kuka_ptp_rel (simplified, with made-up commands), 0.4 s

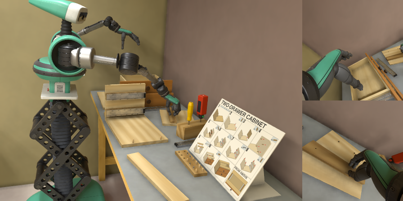R joints 91 20 -119 69 56 -50 86, 634 -113 49, 1 1 -100, 97 -24 0, 11, tips 14 34 124, 24 60 125, 6 60 125, -10 40 66, -22 39 60. L joints 86 90 -54 125 83 -66 41, 451 300 414, 26 -18 -95, -97 0 -26, 96, tips 15 12 123, 21 -106 124, 4 -106 125, -13 -107 122, -28 -104 102. Torso joints 318. Base. Camera -10 -1664 646, 29 91 -30, 96 -29 5

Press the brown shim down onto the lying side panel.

R: PTP_REL {A1 0.71, A2 0.69, A3 0.34, A4 1.32, A5 -0.07, A6 -0.75, A7 0.03}
R: GRIP(12.7)
L: PTP_REL {A1 0.01, A2 0.52, A3 0.01, A4 0.34, A5 0.25, A6 0.24, A7 -0.04}
SET_base({forward 0.3, left 0.1, turn_left 0.00})
